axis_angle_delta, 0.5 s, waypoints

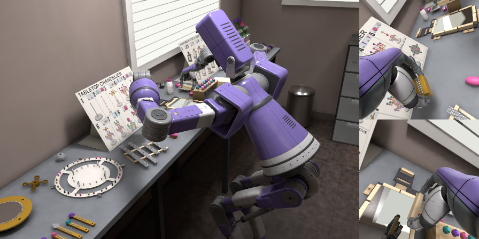R 542 -196 123, 4 8 -100, 100 2 4, 37, tips 15 11 124, 15 82 126, 6 44 64, -10 42 58. L 466 230 152, 0 0 -100, -71 71 0, 40, tips 14 -17 124, 24 -72 125, 6 -72 126, -10 -43 56. Base. Camera -527 1295 827, 54 -71 -45, -80 -59 -3

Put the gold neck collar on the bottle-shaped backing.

right position: 6.1 2.5 -2.5; rotation: 0.11 -0.03 -0.99 36.3; gripper: 2.2; thumb: 0.1 0.8 0.0; index: 0.0 -0.8 -0.1; middle: 0.0 0.0 0.0; ring: 0.0 -0.1 0.1
left position: 0.0 0.0 0.0; rotation: -1.00 -0.02 -0.07 0.1; gripper: 2.5; thumb: 0.1 -1.0 -0.1; index: -0.1 0.5 0.0; middle: 0.0 0.5 -0.2; ring: 0.0 0.0 0.0
